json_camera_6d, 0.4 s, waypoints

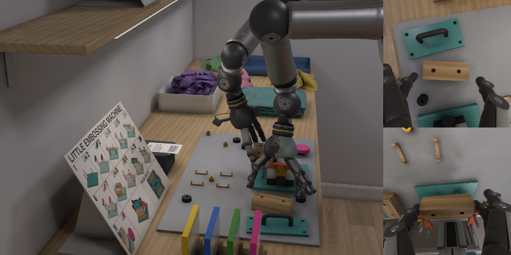R 194 67 1692, 35 90 27, 20 -35 91, 101, tips 0 -61 145, 23 78 145, 0 58 147, -23 78 145. L 229 167 1517, -15 99 5, -90 -15 40, 118, tips 0 69 145, 23 -103 129, 0 -67 147, -23 -103 129. Base. Camera 765, -1 -94 -35
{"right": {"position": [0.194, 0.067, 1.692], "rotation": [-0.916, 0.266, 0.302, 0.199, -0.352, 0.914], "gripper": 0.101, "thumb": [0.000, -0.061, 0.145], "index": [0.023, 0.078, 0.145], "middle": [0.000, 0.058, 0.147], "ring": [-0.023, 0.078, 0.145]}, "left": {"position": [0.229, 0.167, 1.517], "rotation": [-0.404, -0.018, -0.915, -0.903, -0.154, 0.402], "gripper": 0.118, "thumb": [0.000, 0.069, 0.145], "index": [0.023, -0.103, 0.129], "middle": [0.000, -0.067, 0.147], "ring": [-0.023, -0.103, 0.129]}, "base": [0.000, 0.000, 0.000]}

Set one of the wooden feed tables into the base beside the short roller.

{"right": {"position": [0.205, 0.093, 1.700], "rotation": [-0.906, 0.291, 0.309, 0.199, -0.353, 0.914], "gripper": 0.086, "thumb": [0.000, -0.027, 0.144], "index": [0.023, 0.079, 0.145], "middle": [0.000, 0.008, 0.140], "ring": [-0.023, 0.078, 0.145]}, "left": {"position": [0.229, 0.167, 1.517], "rotation": [-0.404, -0.018, -0.915, -0.903, -0.154, 0.402], "gripper": 0.118, "thumb": [0.000, 0.069, 0.145], "index": [0.023, -0.102, 0.129], "middle": [0.000, -0.067, 0.147], "ring": [-0.023, -0.104, 0.129]}, "base": [0.001, 0.001, 0.000]}
